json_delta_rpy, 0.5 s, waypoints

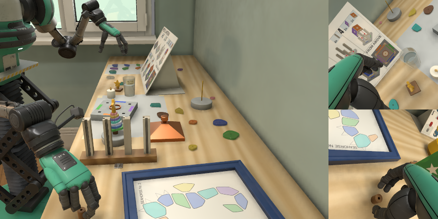R 592 -567 831, -1 0 -100, 91 -41 -1, 34, tips 15 22 124, 24 71 125, 7 72 125, -10 40 66, -22 39 60. L 377 268 990, -5 0 -100, -100 0 5, 96, tips 15 12 123, 21 -106 124, 4 -106 125, -13 -107 122, -28 -104 102. Base. Camera 853 -1010 1268, -16 90 -40, 98 17 0

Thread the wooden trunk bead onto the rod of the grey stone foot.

{"right": {"position": {"x": -0.4, "y": 0.2, "z": -21.6}, "rotation": {"roll": 0.2, "pitch": 0.0, "yaw": 0.0}, "grip": 0.36, "thumb": {"thumb_x": 0.2, "thumb_y": 0.2, "thumb_z": 0.0}, "index": {"index_x": 0.0, "index_y": -0.1, "index_z": 0.0}, "middle": {"middle_x": 0.0, "middle_y": 0.1, "middle_z": 0.0}, "ring": {"ring_x": 0.0, "ring_y": 0.0, "ring_z": 0.1}, "little": {"little_x": 0.2, "little_y": 0.1, "little_z": -0.1}}, "base": {"forward": 0.3, "left": -0.1, "turn_left": 0.0}}
